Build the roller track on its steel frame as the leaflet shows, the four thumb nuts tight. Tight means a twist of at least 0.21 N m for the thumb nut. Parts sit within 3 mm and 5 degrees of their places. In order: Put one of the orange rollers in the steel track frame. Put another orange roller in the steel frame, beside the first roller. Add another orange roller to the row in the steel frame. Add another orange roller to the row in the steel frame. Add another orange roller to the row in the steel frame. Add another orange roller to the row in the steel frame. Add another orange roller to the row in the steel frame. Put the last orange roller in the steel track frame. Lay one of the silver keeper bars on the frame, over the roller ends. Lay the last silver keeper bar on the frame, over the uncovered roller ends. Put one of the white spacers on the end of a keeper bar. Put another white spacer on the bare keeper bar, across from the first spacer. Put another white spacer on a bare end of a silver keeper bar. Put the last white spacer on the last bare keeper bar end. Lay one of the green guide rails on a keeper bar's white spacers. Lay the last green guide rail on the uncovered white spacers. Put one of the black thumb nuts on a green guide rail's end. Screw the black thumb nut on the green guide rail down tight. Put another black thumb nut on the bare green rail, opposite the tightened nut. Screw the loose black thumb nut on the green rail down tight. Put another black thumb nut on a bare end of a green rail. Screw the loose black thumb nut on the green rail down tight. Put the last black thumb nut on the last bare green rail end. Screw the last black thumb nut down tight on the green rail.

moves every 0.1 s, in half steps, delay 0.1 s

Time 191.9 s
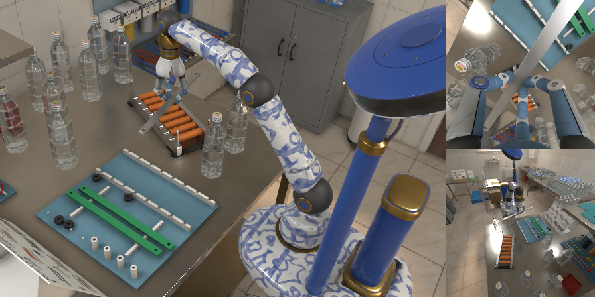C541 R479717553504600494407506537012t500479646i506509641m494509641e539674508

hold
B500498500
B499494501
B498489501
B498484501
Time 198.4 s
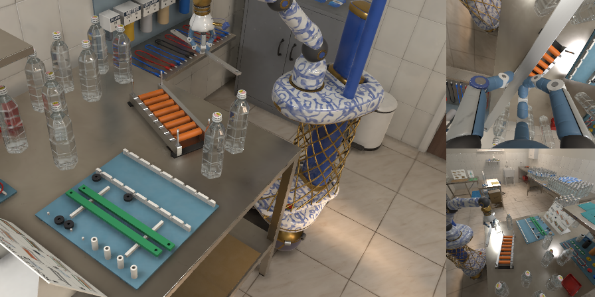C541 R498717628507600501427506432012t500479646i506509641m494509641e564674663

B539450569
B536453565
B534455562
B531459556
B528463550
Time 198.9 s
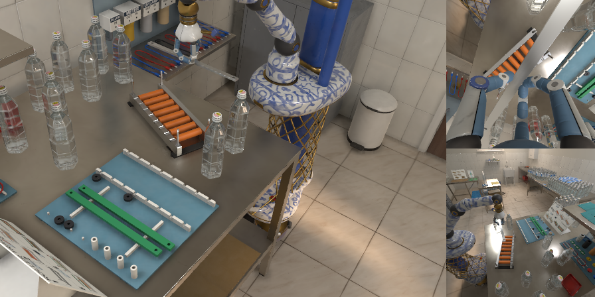C541 R488717610507600502445506417012t500479646i506509641m494509641e544674660

B525467545
B521472539
B518476533
B513481525
B510485519
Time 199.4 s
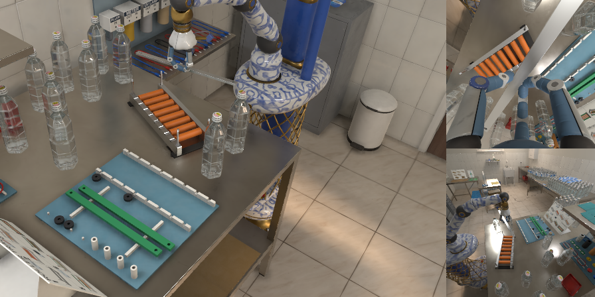C541 R485717599507600503456506411012t500479646i506509641m494509641e535674656

B506491512
hold
hold
hold
hold
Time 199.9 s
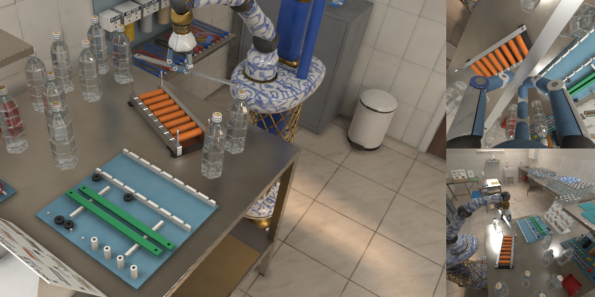C541 R485717596507600504458506409012t500479646i506509641m494509641e532674655

R488512507500504500500
R473528516500508500500
R452548525502516500500
R438566534504524501500
R429580538504530499500
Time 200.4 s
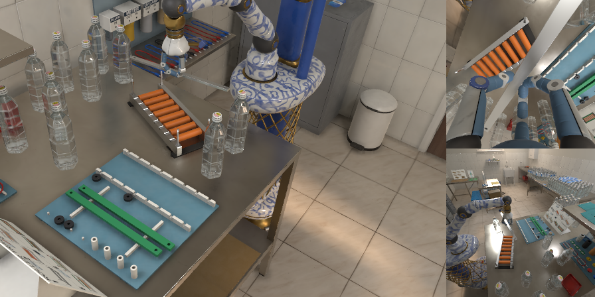C541 R478725600507600504451507413012t500479646i506509641m494509641e531674656

R426584541504536499500
R426586539504538501500
R431588536504536501500
R438588534504532501500
R448584528503528503500
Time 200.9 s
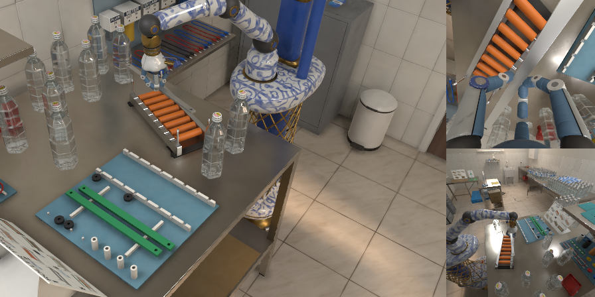C541 R457751612510599506424511436012t500479646i506509641m494509641e518683656

R466566518501518502500
R483546510501510502500
R495522503
R500504500
R500498500
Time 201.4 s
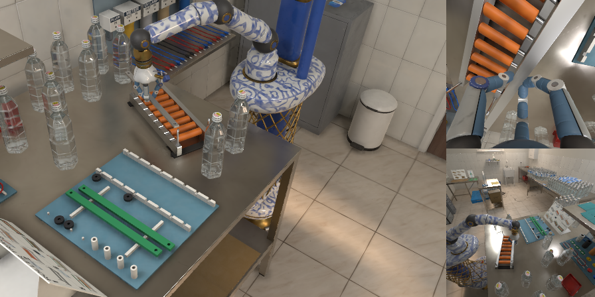C541 R453762615509599506418511444012t500479646i506509641m494509641e515687655

hold
hold
hold
hold
R507506504501500494500
R513514507504500491500
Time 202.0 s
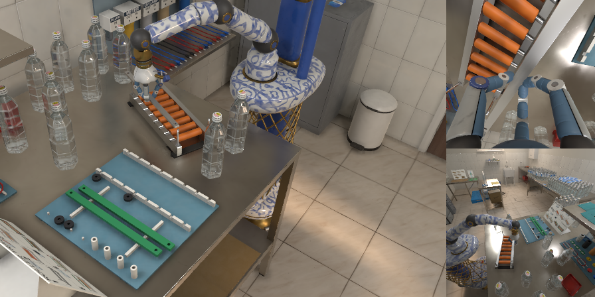C541 R453762615509599506418511444012t500479646i506509641m494509641e515687655

R514518510504500491500
R514516510504500491500
R509510506
hold
hold
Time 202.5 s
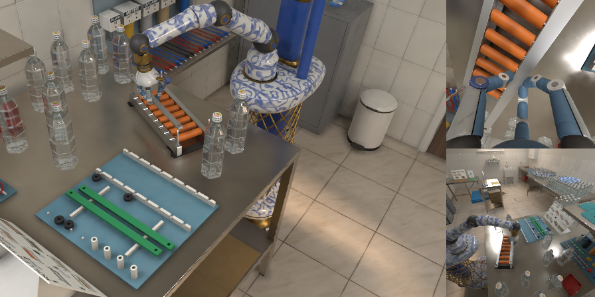C541 R456766617516598509419519444012t500479646i506509641m494509641e513689654

hold
hold
R500502500
R500506502
R500508502
R500506500
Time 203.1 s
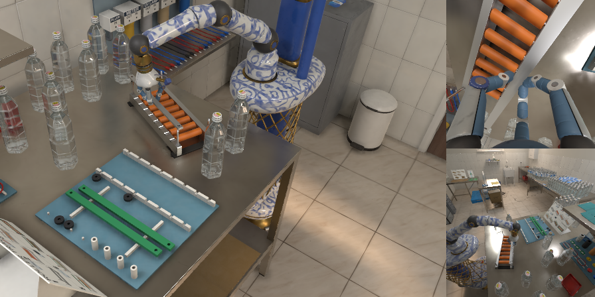C541 R456767617516598510419519444012t500479646i506509641m494509641e513690654

R500506500
R498506500
R499504498
R499504498
hold
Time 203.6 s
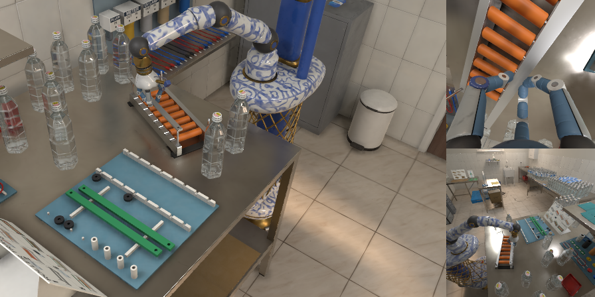C541 R456769617516598509419519444012t500479646i506509641m494509641e513690654

R501502502
R505502503
R506502501
R504502501
hold
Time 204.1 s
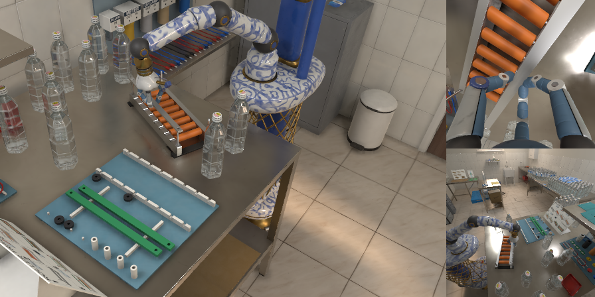C541 R456770617516598509419518444012t500480646i506509641m494509641e513690654

hold
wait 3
R500500500
R498500500
R498502501
R498504501
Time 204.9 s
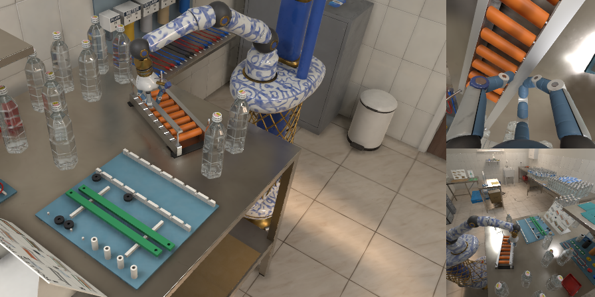C541 R456770617516598509419519444012t500480646i506509641m494509641e513690654

R498506501
R498504500
R502504500
R502504500
R502506500
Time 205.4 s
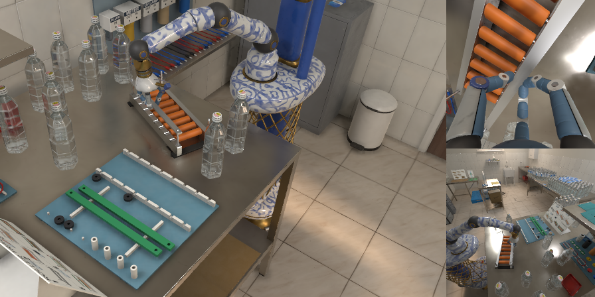C541 R456772617516598509419519444012t500480646i506509641m494509641e513691654

R500506500
hold
hold
hold
R500514500505500495500
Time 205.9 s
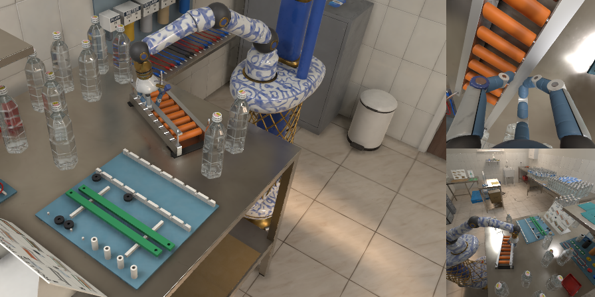C541 R456773617516598509419519444012t500480646i506509641m494509641e513691654

R499532498509500490500
R497550497506500491500
R498556500503500495500
R500546500
R500532500
